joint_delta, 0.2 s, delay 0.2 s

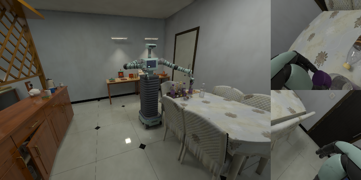R joints 46 73 -45 119 76 -84 82, 468 -275 371, -1 0 -100, 100 0 -1, 81, tips 13 -10 103, 18 89 104, 3 90 105. L joints 30 59 -27 63 84 -54 8, 540 495 226, -1 0 -100, -100 4 1, 17, tips 13 -18 104, 13 -58 105, 5 -37 56. Torso joints 413. Base. Camera 1753 -873 675, -90 29 -31, 32 95 -4

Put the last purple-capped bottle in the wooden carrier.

R500500500500500500500500t500500500 L513545517544562437489485t501488498i501512497m500499497 B500500500
